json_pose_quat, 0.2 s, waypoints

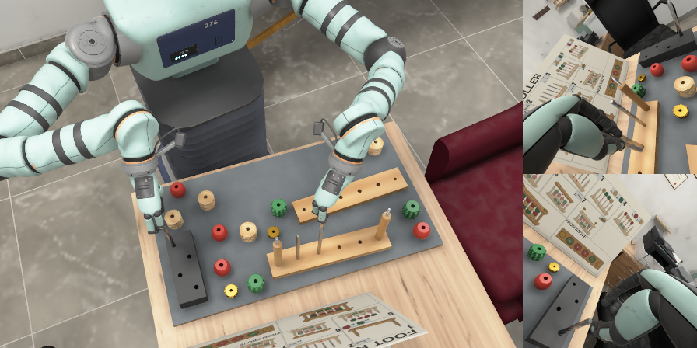R 496 -237 187, 0 0 -100, 93 -36 0, 22, tips 13 22 104, 17 57 106, 3 57 105. L 619 63 160, 0 -1 -100, -58 81 -1, 0, tips 13 -34 104, 18 -46 105, 3 -47 105. Camera 990 -202 1077, -47 18 -86, 43 90 -5
{"right": {"position": [0.496, -0.237, 0.187], "rotation": [0.000, 0.826, 0.564, 0.000], "gripper": 0.022, "thumb": [0.013, 0.022, 0.104], "index": [0.017, 0.057, 0.106], "middle": [0.003, 0.057, 0.105]}, "left": {"position": [0.619, 0.063, 0.160], "rotation": [0.004, 0.306, -0.952, 0.004], "gripper": 0.000, "thumb": [0.013, -0.034, 0.104], "index": [0.018, -0.046, 0.105], "middle": [0.003, -0.047, 0.105]}}

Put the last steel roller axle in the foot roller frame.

{"right": {"position": [0.496, -0.238, 0.187], "rotation": [-0.002, 0.827, 0.563, -0.002], "gripper": 0.023, "index": [0.018, 0.057, 0.106]}, "left": {"position": [0.647, 0.080, 0.145], "rotation": [0.001, 0.323, -0.946, 0.001], "thumb": [0.012, -0.037, 0.103], "index": [0.017, -0.043, 0.104], "middle": [0.004, -0.046, 0.104]}}
